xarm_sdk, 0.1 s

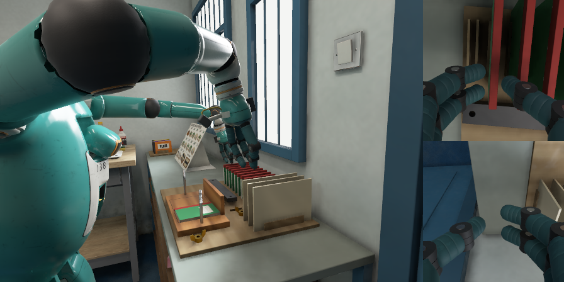R 494 -244 266, 26 -1 -96, -6 100 -2, 15, tips 0 -17 146, 12 15 147, -12 15 147. L 641 340 129, 26 -2 -97, 6 -100 4, 15, tips 0 16 145, 12 -16 146, -12 -16 147. Base. Camera 286 -734 392, 24 96 -15, 97 -25 -4
right.set_servo_cartesian([494.0, -243.8, 265.5, -178.8, 15.2, -176.5])
right.set_gripper_position(98)
right.move_thumb(0.0, -16.6, 145.7)
right.move_index(11.5, 15.1, 146.7)
right.move_middle(-11.5, 15.1, 146.7)
left.set_servo_cartesian([641.3, 339.5, 128.7, 177.8, -14.7, 4.0])
left.set_gripper_position(103)
left.move_thumb(0.0, 16.5, 145.1)
left.move_index(11.5, -15.8, 146.4)
left.move_middle(-11.5, -15.9, 146.6)
base.move(0.0, 0.0, 0.0)

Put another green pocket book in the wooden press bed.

right.set_servo_cartesian([494.1, -243.8, 265.3, -178.8, 15.2, -176.5])
right.set_gripper_position(100)
right.move_thumb(0.0, -16.5, 145.7)
right.move_index(11.5, 15.4, 146.8)
right.move_middle(-11.5, 15.4, 146.8)
left.set_servo_cartesian([641.3, 338.0, 119.2, 177.8, -14.8, 4.1])
left.set_gripper_position(111)
left.move_thumb(0.0, 17.1, 145.2)
left.move_index(11.5, -16.3, 146.6)
left.move_middle(-11.5, -16.6, 146.8)
